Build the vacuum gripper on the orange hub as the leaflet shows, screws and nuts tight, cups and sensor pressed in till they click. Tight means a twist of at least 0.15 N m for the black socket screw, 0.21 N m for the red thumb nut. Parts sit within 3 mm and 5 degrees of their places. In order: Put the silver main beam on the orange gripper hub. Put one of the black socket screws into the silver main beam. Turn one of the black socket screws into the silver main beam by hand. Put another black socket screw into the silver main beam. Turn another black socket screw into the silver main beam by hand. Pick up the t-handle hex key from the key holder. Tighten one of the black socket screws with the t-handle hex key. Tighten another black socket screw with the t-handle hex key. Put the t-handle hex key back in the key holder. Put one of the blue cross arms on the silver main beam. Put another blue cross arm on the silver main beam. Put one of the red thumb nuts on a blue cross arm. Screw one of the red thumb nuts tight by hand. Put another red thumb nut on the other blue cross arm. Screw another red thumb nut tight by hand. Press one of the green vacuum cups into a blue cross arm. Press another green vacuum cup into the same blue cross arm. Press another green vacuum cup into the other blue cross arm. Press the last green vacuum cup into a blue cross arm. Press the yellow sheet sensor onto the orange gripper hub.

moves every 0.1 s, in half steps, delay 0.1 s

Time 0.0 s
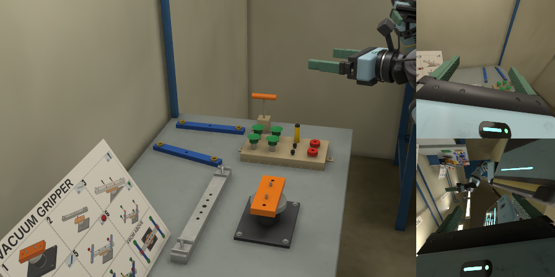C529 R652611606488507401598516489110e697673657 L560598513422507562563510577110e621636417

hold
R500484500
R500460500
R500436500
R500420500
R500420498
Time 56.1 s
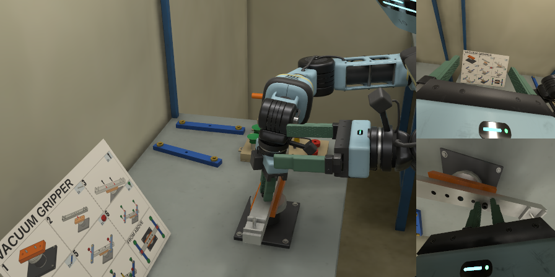C529 R527677495491599505525507404022e567628560 L524598419405507529530510595110e615636351

R500502500510392497500
R500500502510392497500
R500500500512394495500
R500500500512394495500
R500500500510392495500
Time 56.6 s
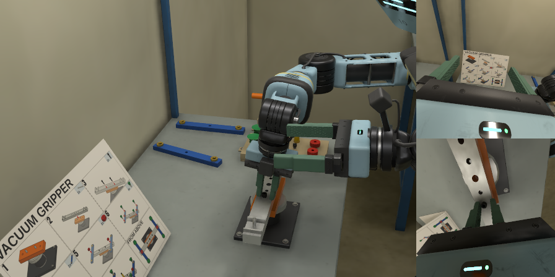C529 R526677495491599505592511462022e567626560 L524598419405507529530510595110e615636351

R500500500510392495500
R500500500510392497500
R500500500510392497500
R500500500512394495500
R500500500512394495500
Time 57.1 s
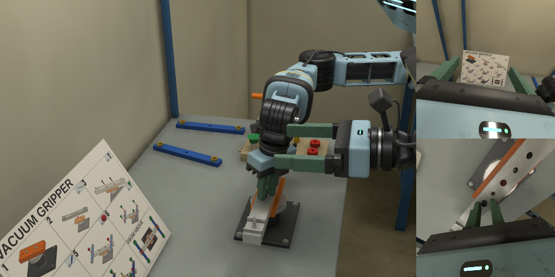C529 R527677495490599505575504566022e567624560 L524598419405507529530510595110e615636351

R500500500510392495500
R500500500510392495500
R500500500510392497500
R500500500510392497500
R500500500512392495500
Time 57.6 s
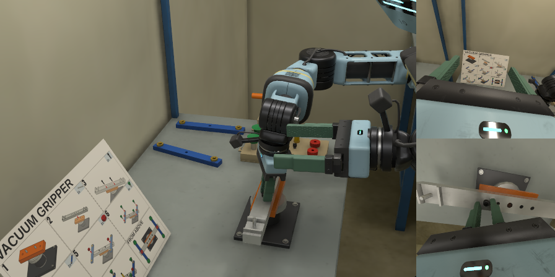C529 R527677495490599504483494598022e567623560 L524598419405507529530510595110e615636351

R498500500512394495500
R500500500508418496500
R500500500504460498500
hold
hold
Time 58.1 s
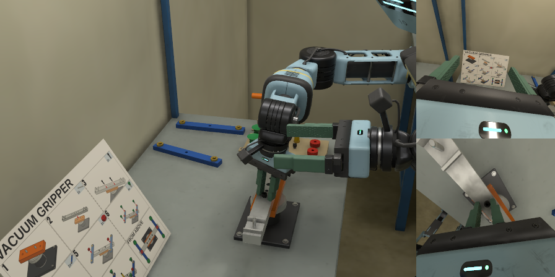C529 R526677495491599504425490565022e567622560 L524598419405507529530510595110e615636351

R500500500500500500478
hold
hold
hold
R506500496498524502500
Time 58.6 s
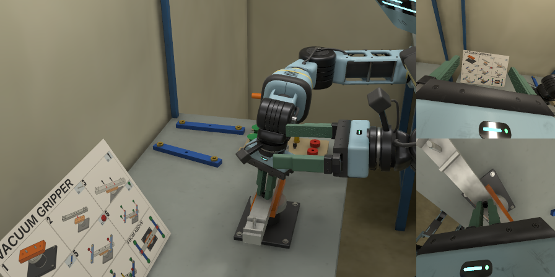C529 R526677495491599505425490565012e567622560 L524598419405507529530510595110e615636351

R506500496492566504500
R506500496490596503500
R506500496488606503500
R506500496488608503500
R506500496488610503500
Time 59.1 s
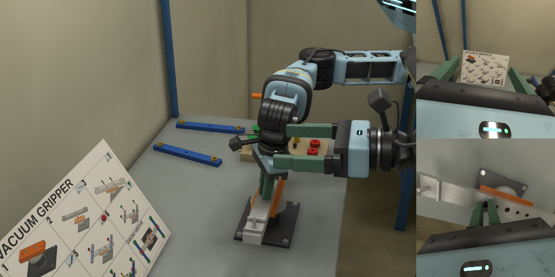C529 R526677495490599505487494599012e567623560 L524598419405507529530510595110e615636351

R506500496488610503500
R506500496488608503500
R506500498488608503500
R506500498486608503500
R506500498486608505500
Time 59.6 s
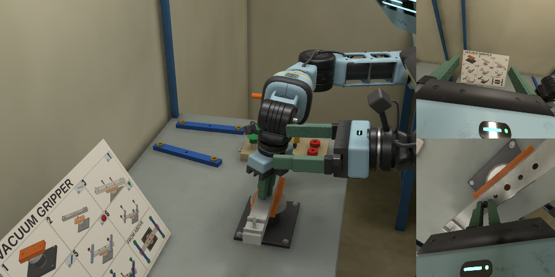C529 R526677495490599506577504563012e567624560 L524598418405507529530509595110e616636351

R506500498488610505500
R506500498488610503500
R506500498488610503500
R506500498488608505500
R508500498490608505500
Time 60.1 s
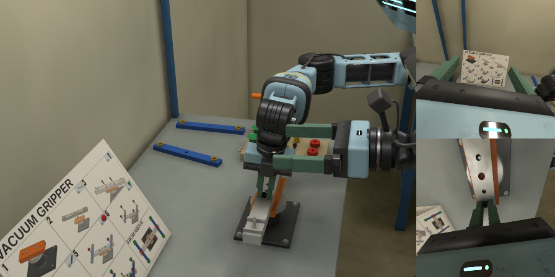C529 R526677495491599505594510467012e567626560 L524598419405507529530509595110e615636351

R508500498490610505500
R508500498488608503500
R508500498488608503500
R508500498490610503500
R508500496490610503500
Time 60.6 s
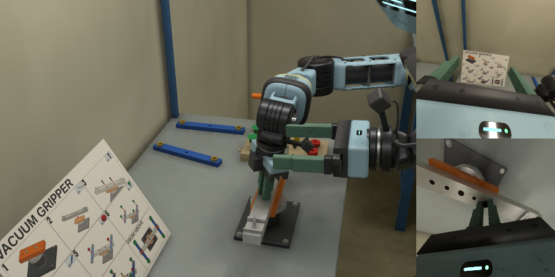C529 R525677495490599505521507403012e567628560 L524598419405507529530510595110e615636351

R508500496488608503500
R508500496486608503500
R508500496486608503500
R508500494488608503500
R508500494486608503500
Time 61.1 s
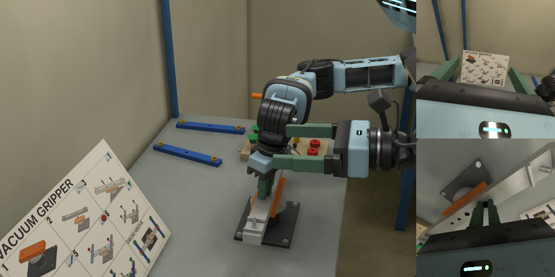C529 R526677495490599505428497430012e567630560 L524598419405507529530510595110e615636351

R508500494486608503500
R508500494486610503500
R506500494490586503500
R506500494494542502500
hold
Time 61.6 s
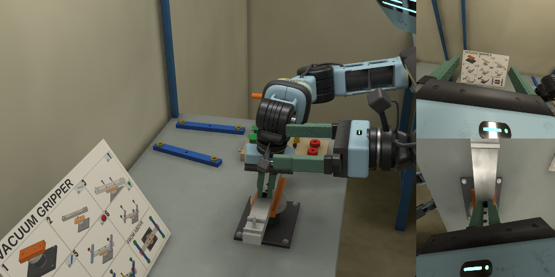C529 R526677495491599505401491511012e568633559 L524598419405507529530510595110e615636351

hold
R502500500500500500500
hold
hold
hold
R500500500
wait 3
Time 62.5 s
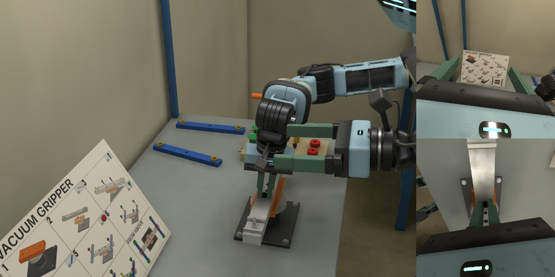C529 R526677495491600505401491513011e568633559 L524598419405507529530510595110e616636351

R500500500500500500514
R502500498
R506500496500500502500
R506500494
hold
hold
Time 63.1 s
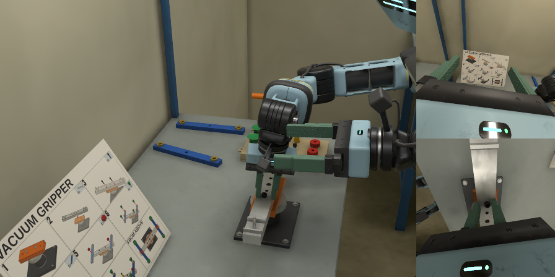C529 R527677495491599505401490513025e568633559 L524598419405507529530510595110e615636351

hold
R502484506500496500500
R505462516500488498500
R514452541500476498500
R526460571502460496500
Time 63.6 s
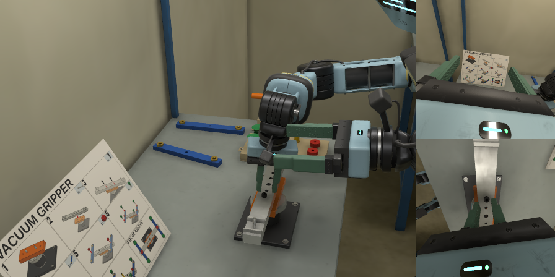C529 R527672497491600504401491506025e567631560 L524598418405507529530509595110e615636351

R533470592504450496500e513468597
R535478596504444494500e521464601
R533486594504440494500e529464598
R534492588504440494500e534476590
R532494586504440494500e534490578
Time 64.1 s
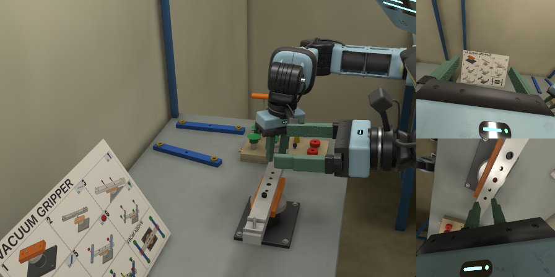C529 R536665521492600503410494457025e572624585 L524597419405507529530510595110e615637351

R530498582504440494500
R530500580502442494500
R528504578502442494500
R528504578502440494500
R528508578502440496500
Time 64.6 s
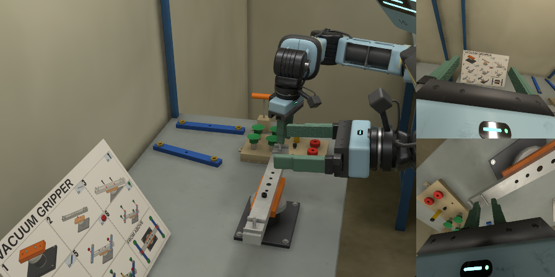C529 R544665543496600502446500416025e583624606 L524598419405507529530510595110e615637351

R528510578502440496500
R528514578502440496500
R528518578502440496500
R528522578500440496500
R528528580500440496500
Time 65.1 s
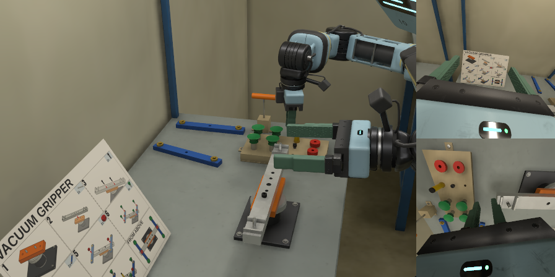C529 R552669564499600502500502400025e598627622 L524598419405507529530510595110e615637351

R528536580500440496500e568508543
R528548578500440496500e570508540
R526558575500442498500
R523562561500452498500
R516562541500462498500
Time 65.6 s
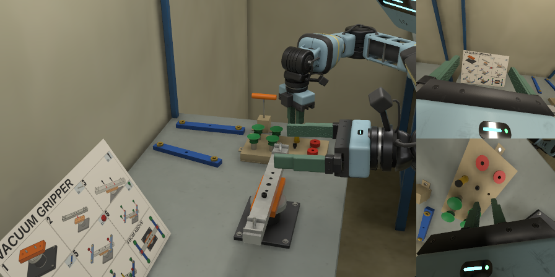C529 R560681585501600501552500415025e616630633 L524598419405507529530510595110e616636351

R509550524500474500500
R503534512500484500500
R502518504500492500500
hold
R500502500
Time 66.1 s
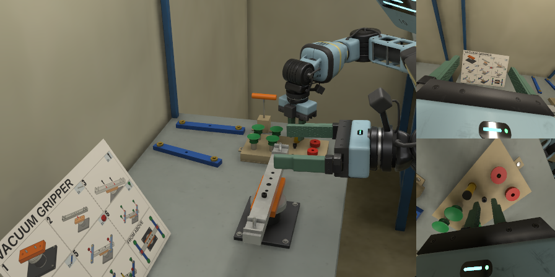C529 R562691590502600501567499425025e622634635 L524598419405507529530510595110e616636351

hold
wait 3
R496518502
R494534502
R496534502
R498524502
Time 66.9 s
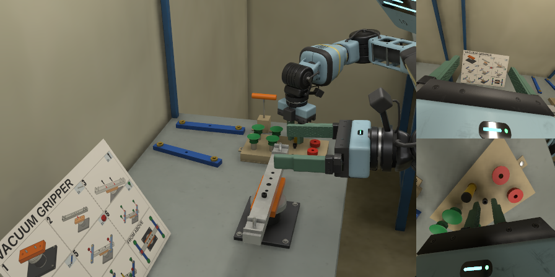C529 R561695590502600501567499425025e622635635 L524598419405507529530510595110e616636351

R500512500498500502500
hold
R500500500500500500500
hold
R500500500500500500474
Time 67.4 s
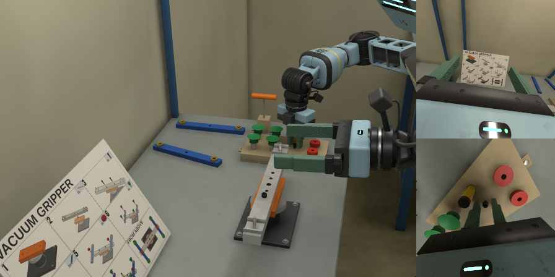C529 R561698590501600500567499425025e622636635 L524598419405507529530510595110e616636351

hold
hold
hold
hold
hold
R500474500
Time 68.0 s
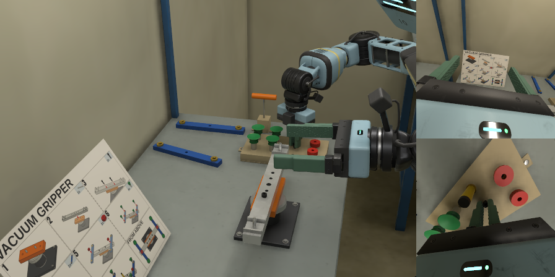C529 R561698590501600500567499425011e622636635 L524598419405507529530510595110e616636351

R500446500500498500500
R496424496500486500500
R495418486500470500500
R486414463500454500500
R479414443500440498500
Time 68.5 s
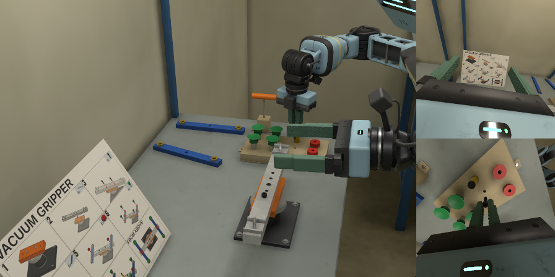C529 R560681588501600500577499437011e621632635 L524598419405507529530510595110e616636351

R472424426502428498500
R468436416500422500500
R467448408500418500500
R465456406500416500500e423466444
R465468404498416500500e427454436
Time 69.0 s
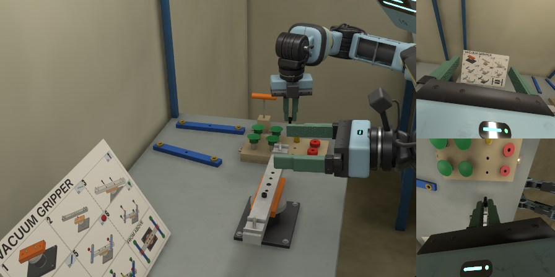C529 R552663566502600501600498503011e601627624 L524598419405507529530510595110e615636351

R463472402498416502500
R463482400500416502500e432476422
R461490398500418500500e438470419
R461500398500424500500e444478415
R463512400498430500500
